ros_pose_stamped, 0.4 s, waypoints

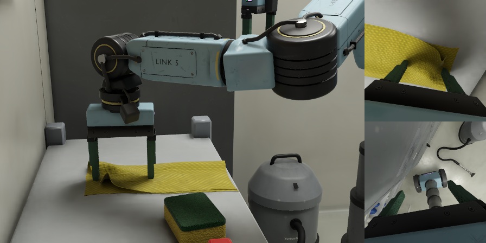R 356 11 1133, 0 0 -100, 0 -100 0, 110. L 281 620 974, 0 0 -100, 75 66 1, 85. Camera -294 1190 1314, 59 -76 -29, -79 -61 -1
right_pose: {position: {x: 0.3562, y: 0.0107, z: 1.1333}, orientation: {x: -1.000, y: 0.000, z: 0.000, w: 0.000}}
right_gripper: {position: 0.1100}
left_pose: {position: {x: 0.2811, y: 0.6196, z: 0.9736}, orientation: {x: 0.412, y: 0.911, z: 0.002, w: 0.002}}
left_gripper: {position: 0.0855}

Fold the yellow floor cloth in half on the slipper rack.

right_pose: {position: {x: 0.3566, y: 0.0118, z: 1.1332}, orientation: {x: -1.000, y: 0.000, z: 0.000, w: 0.000}}
left_pose: {position: {x: 0.2767, y: 0.6185, z: 0.9646}, orientation: {x: 0.413, y: 0.911, z: 0.006, w: 0.002}}
left_gripper: {position: 0.0965}
